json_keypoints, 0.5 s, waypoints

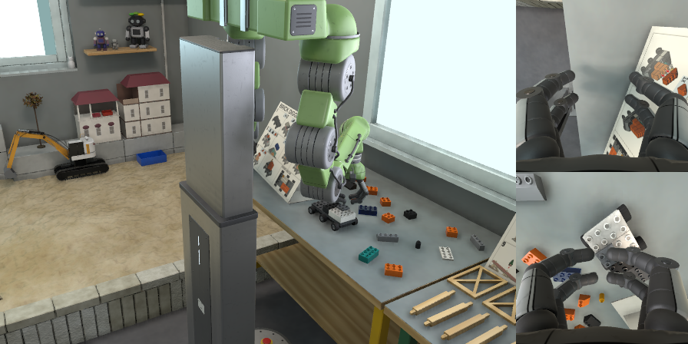R 355 -14 79, 0 0 -100, -83 56 0, 13, tips 18 -16 130, 18 13 130, -18 13 130, -18 -13 130. L 238 523 79, 0 0 -100, 100 2 0, 72, tips 18 44 147, 18 -44 146, -18 -43 147, -18 43 147. Base. Camera -620 -1074 798, 47 79 -40, 86 -50 2
{"right": {"points": [354.7, -13.3, 199.0, 368.4, -23.0, 79.0, 340.7, -4.2, 79.0], "thumb": [18.4, -16.2, 130.3], "index": [18.4, 13.3, 130.1], "middle": [-18.4, 13.3, 130.1], "ring": [-18.4, -13.5, 130.1]}, "left": {"points": [237.8, 523.2, 198.6, 283.8, 523.7, 78.6, 191.7, 522.3, 78.6], "thumb": [18.4, 43.9, 146.7], "index": [18.4, -44.2, 146.4], "middle": [-18.4, -43.4, 146.8], "ring": [-18.4, 43.4, 146.8]}, "base": [0.0, 0.0, 0.000]}

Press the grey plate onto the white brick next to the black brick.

{"right": {"points": [346.9, -18.3, 183.4, 361.3, -18.9, 63.5, 334.0, -18.5, 63.4], "thumb": [18.4, -12.9, 129.9], "index": [18.4, 9.3, 129.5], "middle": [-18.4, 9.9, 128.5], "ring": [-18.4, -9.0, 129.5]}, "left": {"points": [237.6, 522.7, 198.7, 283.6, 523.1, 78.7, 191.8, 522.4, 78.6], "thumb": [18.4, 43.7, 146.7], "index": [18.4, -44.0, 146.4], "middle": [-18.4, -43.7, 146.8], "ring": [-18.4, 43.7, 146.8]}, "base": [-0.5, -0.1, 0.000]}
